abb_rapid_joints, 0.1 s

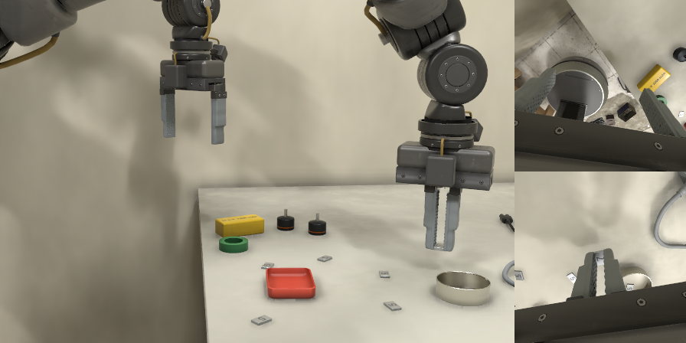R joints -56 138 18 81 -45 31 109, 548 -528 843, 0 0 -100, 30 -95 0, 11. L joints 125 -20 -126 73 -50 44 -172, 519 -92 943, 0 0 -100, 0 -100 0, 110. Torso joints 623. Camera -164 -861 1071, 73 66 -18, 67 -74 1
T_ROB_R: MoveAbsJ [-56.3,138.3,17.8,81.5,-44.6,30.7,109.0], vmax, fine, tool0;
T_ROB_R: g_MoveTo 11.0;
T_ROB_L: MoveAbsJ [124.8,-19.5,-126.3,73.5,-50.0,44.3,-171.6], vmax, fine, tool0;
T_ROB_L: g_MoveTo 110.0;
Set_torso [622.9];

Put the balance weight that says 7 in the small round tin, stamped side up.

T_ROB_R: MoveAbsJ [-56.0,138.4,17.6,81.4,-44.9,31.2,108.8], vmax, fine, tool0;
T_ROB_R: g_MoveTo 0.0;
T_ROB_L: MoveAbsJ [124.7,-19.6,-126.4,73.3,-50.0,44.3,-171.7], vmax, fine, tool0;
